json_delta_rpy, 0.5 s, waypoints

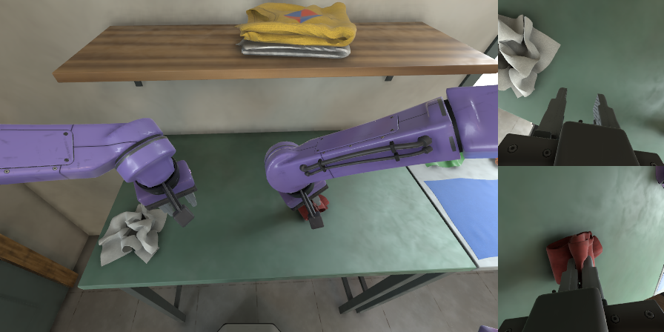R 435 -163 41, 20 -45 -87, 35 -80 49, 9. L 392 151 101, 19 -1 -98, 42 -90 9, 40. Base. Head 0 48. Camera 129 0 518, 67 0 -74, 0 -100 0

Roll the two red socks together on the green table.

{"right": {"position": {"x": -2.9, "y": 6.9, "z": 18.5}, "rotation": {"roll": 12.0, "pitch": 4.9, "yaw": 0.5}, "grip": 0.08}, "left": {"position": {"x": 0.1, "y": -0.1, "z": 0.0}}}
